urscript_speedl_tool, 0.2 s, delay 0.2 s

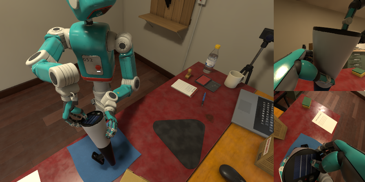R -158 414 285, 60 80 -3, -73 54 -42, 17, tips 9 16 82, 13 42 83, 3 44 83, -8 43 79, -18 37 72. L -103 480 284, -38 32 -87, -72 49 50, 54, tips 9 4 82, 13 -62 84, 2 -58 83, -9 -55 80, -18 -56 72. Camera 666, 3 69 73, 100 -4 0

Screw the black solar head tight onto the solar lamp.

speedl(in_tool([-0.002, -0.028, -0.066, -0.16, -0.02, -0.20]), a=5) # right
rq_move(177) # right
set_thumb([-0.013, -0.126, 0.045]) # right
set_index([0.005, 0.120, 0.021]) # right
set_middle([0.000, 0.111, 0.008]) # right
set_ring([-0.005, 0.096, 0.005]) # right
set_little([-0.026, 0.102, 0.000]) # right
speedl(in_tool([0.000, 0.000, 0.000, 0.00, 0.00, 0.00]), a=5) # left
rq_move(96) # left
set_thumb([0.000, 0.000, 0.000]) # left
set_index([-0.002, 0.010, 0.004]) # left
set_middle([-0.002, -0.003, 0.005]) # left
set_ring([0.005, 0.005, 0.000]) # left
set_little([0.000, 0.000, 0.000]) # left
